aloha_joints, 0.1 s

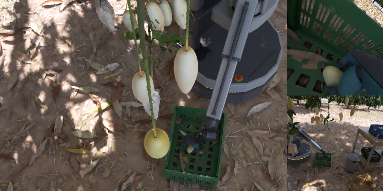R joints 67 52 295 -36 -56 113, 226 -615 43, 14 1 -99, -91 -39 -14, 28, tips 14 22 122, 21 65 123, 3 65 123, -13 63 120, -28 63 108. Torso joints 233. Camera 673 -1220 2023, -40 29 -87, 70 71 -8
[1.162, 0.908, 0.295, -0.631, -0.974, 1.979, 0.31, 0.014, 0.022, 0.122, 0.021, 0.065, 0.123, 0.003, 0.065, 0.123, -0.013, 0.063, 0.120, -0.028, 0.063, 0.108, 0.233]

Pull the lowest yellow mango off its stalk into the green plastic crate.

[1.162, 0.909, 0.294, -0.630, -0.976, 1.976, 0.22, 0.015, 0.022, 0.122, 0.021, 0.066, 0.123, 0.003, 0.066, 0.123, -0.013, 0.064, 0.120, -0.028, 0.063, 0.108, 0.234]
